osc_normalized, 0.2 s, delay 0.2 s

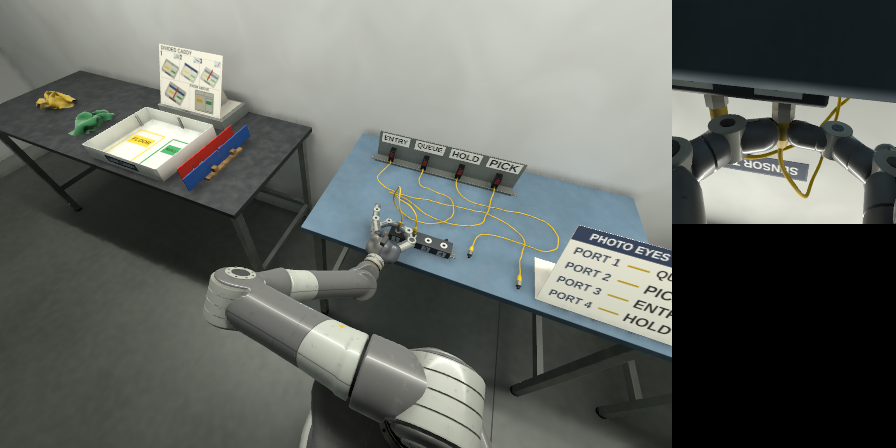R 616 -135 68, 77 -63 -2, 63 77 0, 5, tips 0 -16 157, 30 100 175, 0 12 160, -30 96 176. Base. Camera 15 150 833, 63 -6 -77, -10 -100 0

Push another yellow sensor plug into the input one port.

[0.000, 0.000, -0.021, 0.000, 0.000, 0.000, 1.00, 0.000, 0.000, 0.000, 0.000, 0.000, 0.000, 0.000, 0.000, 0.000, 0.000, 0.000, 0.000, 0.000, 0.000, 0.000]
